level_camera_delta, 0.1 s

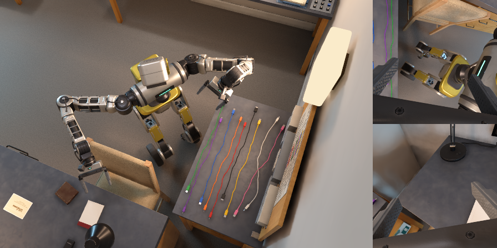R -557 1523 394, 26 58 -77, -95 0 -31, 110. L 3 1359 770, -56 82 -12, -74 -43 51, 110. Base. Camera 1823, -7 90 43, 100 8 0

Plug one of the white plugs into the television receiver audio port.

R499499502500500500500 L499499502500500500500 B508500501
